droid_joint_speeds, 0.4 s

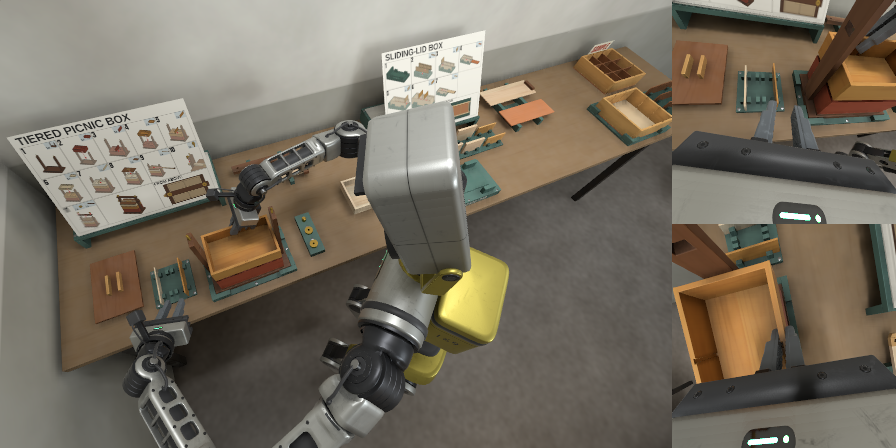R joints 78 21 -80 87 -109 69 16, 532 10 127, 30 34 -89, 76 -65 0, 7. L joints 49 65 -55 90 -66 45 -52, 538 260 127, 47 -67 -57, -82 -57 0, 22. Torso joints 418. Base. Camera 122 300 958, 16 -46 -87, -90 -43 6

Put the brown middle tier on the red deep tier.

[-0.03, -0.01, -0.02, -0.02, -0.03, -0.03, 0.00, 1.00, 0.00, 0.00, 0.00, 0.00, 0.00, 0.00, 0.00, 0.79, 0.000, 0.000, 0.000, 0.000]
